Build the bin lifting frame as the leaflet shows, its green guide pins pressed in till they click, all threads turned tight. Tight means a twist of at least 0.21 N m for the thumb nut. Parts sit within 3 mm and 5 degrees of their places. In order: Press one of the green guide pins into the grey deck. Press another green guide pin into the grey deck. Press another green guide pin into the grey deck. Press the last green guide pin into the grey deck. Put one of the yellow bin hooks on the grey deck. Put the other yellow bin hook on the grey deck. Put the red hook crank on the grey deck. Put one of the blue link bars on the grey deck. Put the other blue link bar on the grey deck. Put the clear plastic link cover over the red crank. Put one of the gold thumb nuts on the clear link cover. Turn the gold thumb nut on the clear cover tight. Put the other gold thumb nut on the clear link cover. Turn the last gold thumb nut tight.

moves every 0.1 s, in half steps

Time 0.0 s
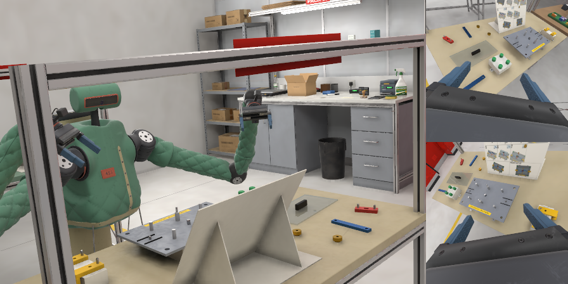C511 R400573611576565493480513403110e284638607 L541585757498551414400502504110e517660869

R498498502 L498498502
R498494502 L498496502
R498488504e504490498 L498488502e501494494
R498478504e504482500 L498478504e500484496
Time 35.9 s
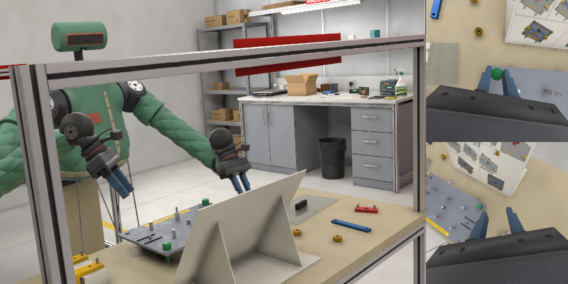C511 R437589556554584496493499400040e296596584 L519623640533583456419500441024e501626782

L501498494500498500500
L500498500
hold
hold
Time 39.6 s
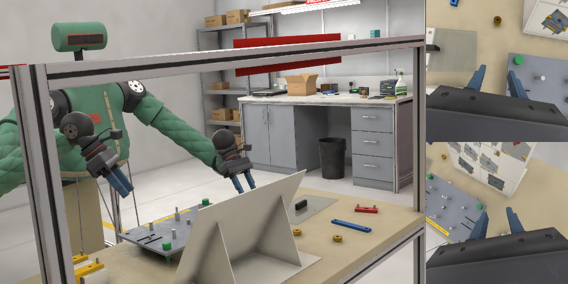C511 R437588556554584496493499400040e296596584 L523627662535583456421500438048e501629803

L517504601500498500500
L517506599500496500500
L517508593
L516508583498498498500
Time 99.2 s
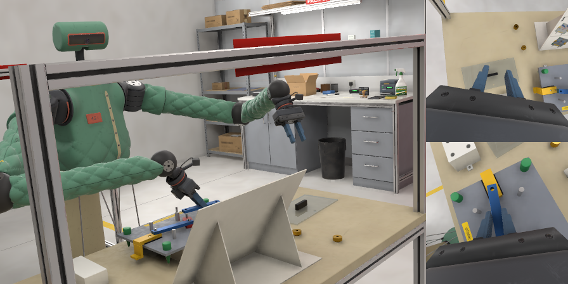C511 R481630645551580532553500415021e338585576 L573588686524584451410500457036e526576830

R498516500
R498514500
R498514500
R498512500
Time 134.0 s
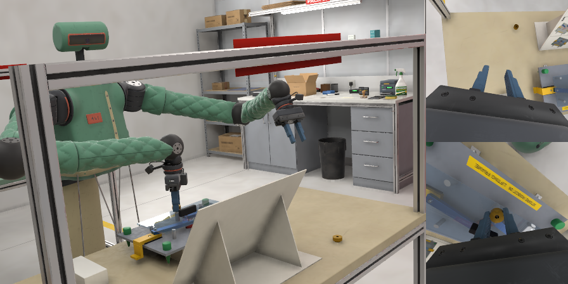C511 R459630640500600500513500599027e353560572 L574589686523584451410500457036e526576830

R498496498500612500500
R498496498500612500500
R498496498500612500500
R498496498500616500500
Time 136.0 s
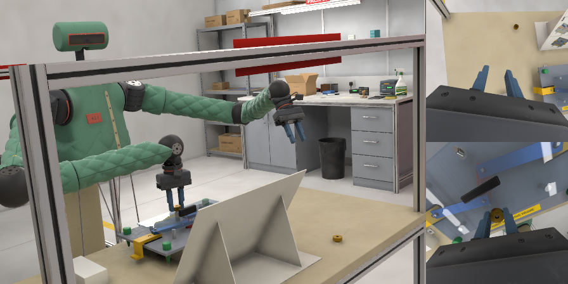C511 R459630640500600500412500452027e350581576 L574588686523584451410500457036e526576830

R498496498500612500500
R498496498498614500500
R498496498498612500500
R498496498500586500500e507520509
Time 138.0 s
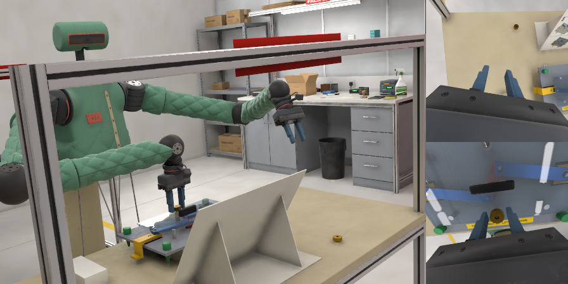C511 R459630640499600500443500418040e350579576 L574588686524584451410500457036e526576830

R496496500500390498500e508478495
R496496500500390498500
R498496500500386500500
R498498500500388500500
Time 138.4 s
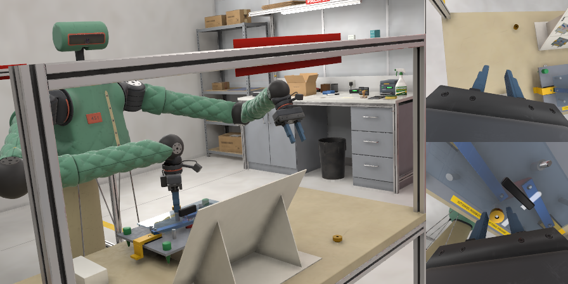C511 R459630640500600500523500403040e351574575 L573588686524584451410500457036e526576830

R498498498500390500500e510480497
R496498500500390500500
R498496500500388500500
R498496500500388500500
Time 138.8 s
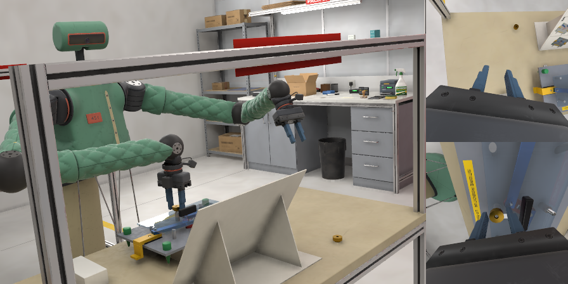C511 R459630640500600499588500452040e351569574 L574588686524584451410500457036e526576830

R498498500500390500500
R496498500502388500500e512480499
R496498500500386502500
R498496498500390500500
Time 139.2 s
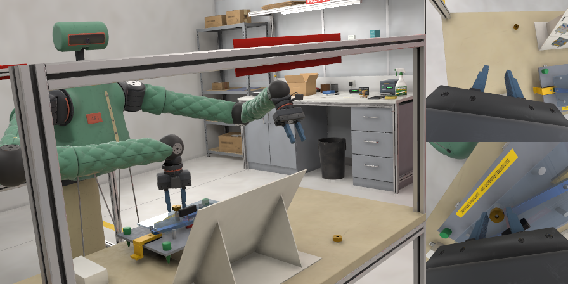C511 R459630640500600500595500533040e352565573 L574588686524584451410500457036e526576830

R498496500500390500500
R498498500500390500500
R498498500500388500500e512482499
R496498500500388500500
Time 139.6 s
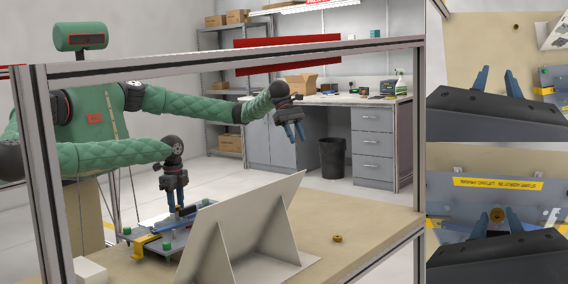C511 R459630640500600500540500592040e353561572 L574588686524584451410500457036e526576830

R498496500500386500500
R498496500500396500500
R498496500500436500500
R496498500500476500500
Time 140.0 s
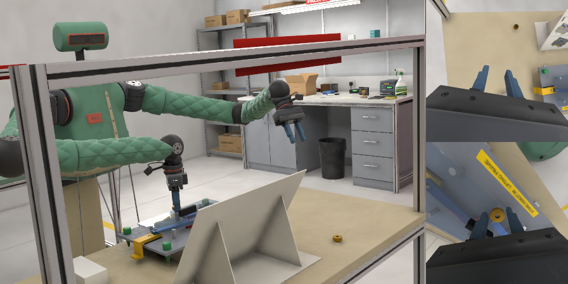C511 R459630640500600500482500598040e353558572 L574588686524584451410500457036e526576830

hold
hold
R498498500500502500460
hold
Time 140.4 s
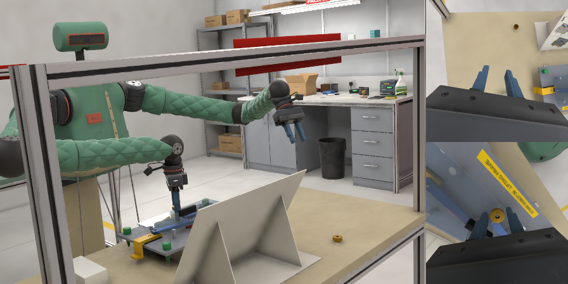C511 R459630640500600500481500598030e353558572 L574588686524584451410500457036e526576830

R498496500500500500500
hold
R498496498500508500500
R498496498500546500500
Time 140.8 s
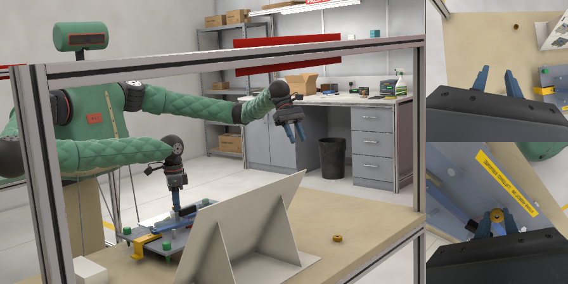C511 R459630640500600500487500599027e353559572 L574588686524584451410500457036e526576830

R498496498500588500500e506512503
R498496498500610500500
R498496498500614500500
R498496498500610500500
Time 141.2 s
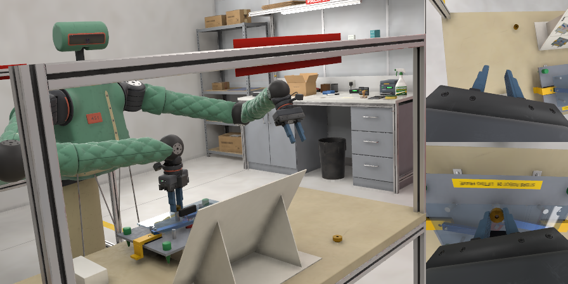C511 R459630640500600500561500580027e353561572 L574588686524584451410500457036e526576830

R498496498500612500500
R498496500500614500500e504518504
R498496500500614500500
R498496500500614500500
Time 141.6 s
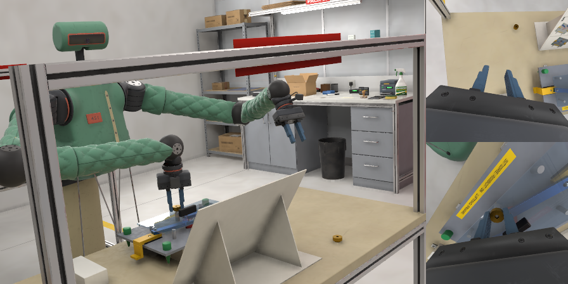C511 R459630640500600500600500508027e352565573 L574588686524584451410500457036e526576830

R498496500500614500500
R498496500500614500500
R498496500500614500500e507520505
R498496500500614500500
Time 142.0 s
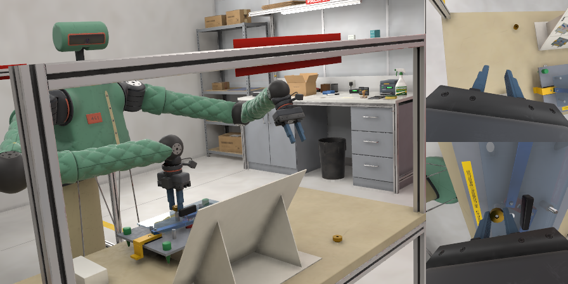C511 R459630640500600500573500431027e351570574 L573588686524584451410500457036e526576830

R500496500500614500500
R500496500500612500500
R500496498500612500500e507522507
R500496498500612500500
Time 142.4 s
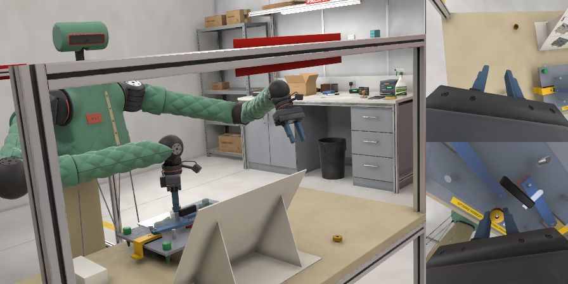C511 R459630640500600500497500400027e350574575 L573588686524584451410500457036e526576830

R500496498500614500500
R500496498500612500500
R500496498500612500500e507522507
R500496498500612500500
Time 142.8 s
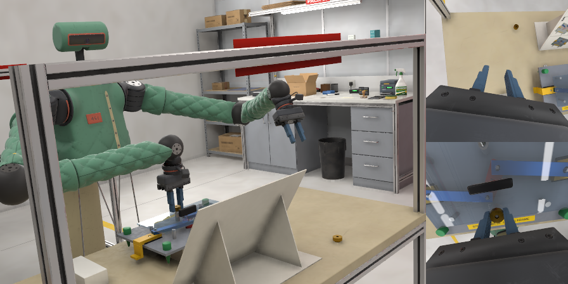C511 R459630640500600500425500434027e350579576 L574588686524584451410500457036e526576830

R500496498500614500500
R500496498500614500500
R500496498500612500500
R498496498500612500500e505526512
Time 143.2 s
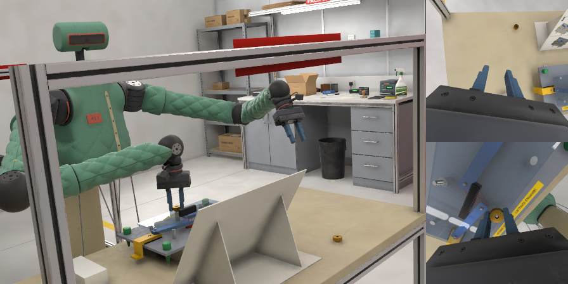C511 R459630640500600500401500513027e349585578 L574588686523584451410500457036e526576830

R498496498500604500500
R498496498500566500500
R498496498500524500500
hold
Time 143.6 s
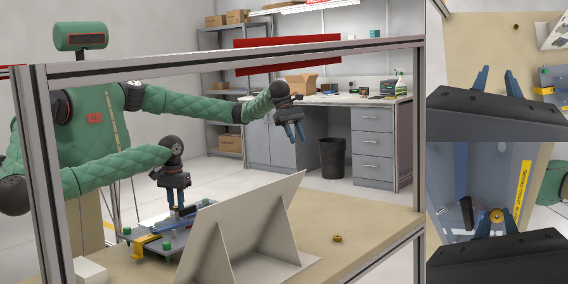C511 R459630640500600500414500550027e349588579 L574588686524584451410500457036e526576830

hold
R498496498500500500513 L496496500500500500512
hold
hold
L498496498
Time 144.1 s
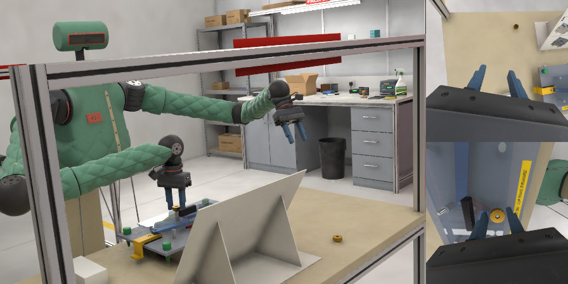C511 R459630640500600500414500551040e349588579 L573588686523584451410500457048e526576830

R496498500500476500500 L499498488
R498498500500434500500 L503500470
R498498500500406500500 L507508443498500500500
R498498498500398500500e509474491 L511518419498498500500
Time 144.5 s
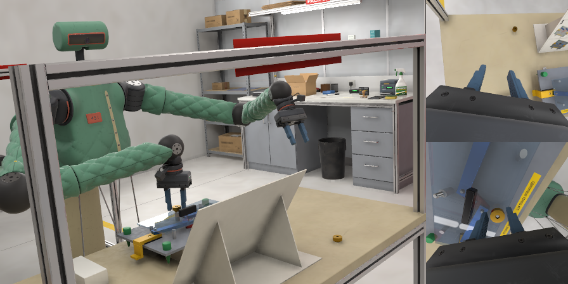C511 R459630640500600500402500522040e349586578 L574589681523584451410500457048e527577824

R496498498500396500500 L511528403498498498500
R498496500500396500500 L513532398
R498496502500394500500 L513536398498498498500
R496498502500396500500 L513538402498496498500
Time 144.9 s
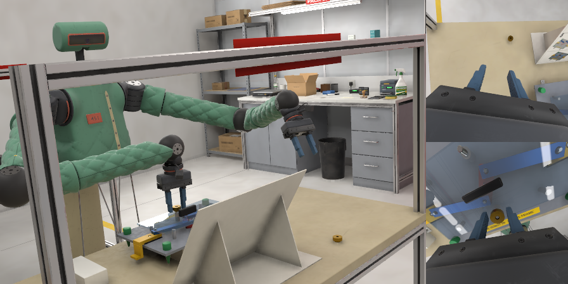C511 R459630640500600500415500447040e350580576 L578596661524583450410500457048e528580804

R496496502502396500500e510476495 L513544402
R498496502502396500500 L513548404498498496500
R498496500500398500500 L514550408496498496500
R498496502500396500500 L514554408
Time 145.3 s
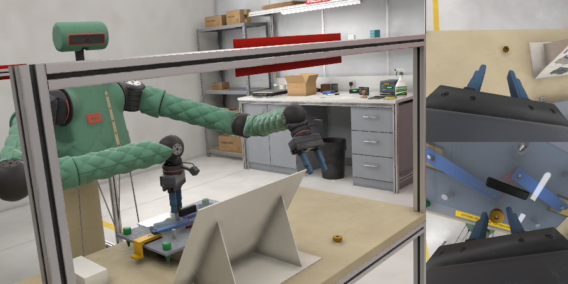C511 R459630640500600500476500403040e351575575 L581607640525582449411500455048e526584784

R498496502500396500500 L514560412498498498500
R498496502500396500500 L512564415498496498500
R498498502500396500500e510480497 L513566420496496496500
R498498502502398500500 L511570425
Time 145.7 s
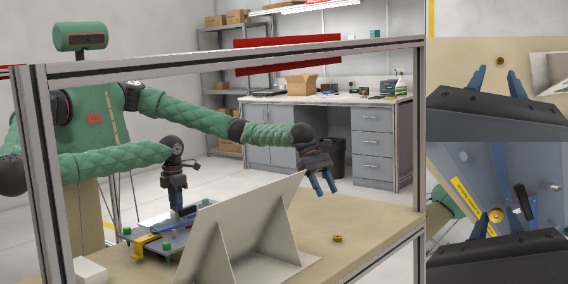C511 R459631640500600500559500419040e351571574 L585622618527581448412500453048e520586764

R500496502500396500500 L510576433498498498500
R500496502500396500500 L509574445498498498500
R500494504500394500500 L506564459
R498496504500398500500 L504546478498498498500
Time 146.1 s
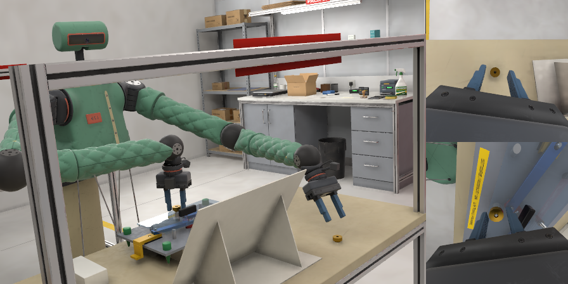C511 R459630639500600500599500483040e352567573 L587638605528581448412500453048e513589748

R498498504500396500500e512482499 L501524492
R500496504500396500500 L500506500
R500496504500398500500
R500496502500398500500
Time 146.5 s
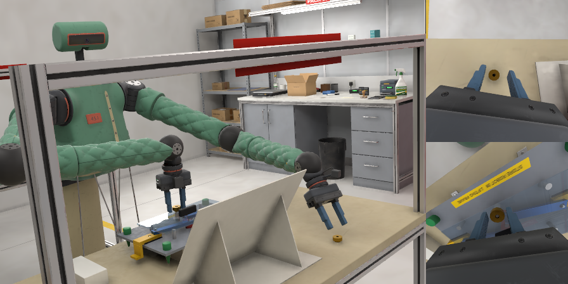C511 R459630640500600500582500557040e353563573 L587642603528580447412500452048e511590745

R498496500500420500500
R498498502500460500500
L498496504
hold
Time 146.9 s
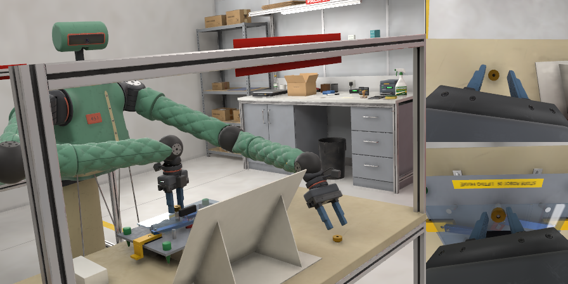C511 R459630639500600500556500583040e353562572 L587642603529580447412500452048e511590745

hold
hold
R500496504
R503496506
hold
